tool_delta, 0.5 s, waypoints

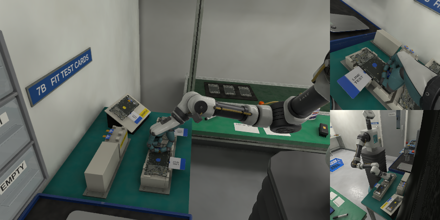R -3 546 611, -11 96 -27, -97 -16 -19, 0, tips 18 35 106, 19 54 108, 7 44 69, -10 41 62, -22 40 56. Base. Camera 594, 2 51 86, 100 -4 0

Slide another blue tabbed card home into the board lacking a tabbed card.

R497499500502499506501t500502499i500498499m500500501r500500500l500500500 B500500500
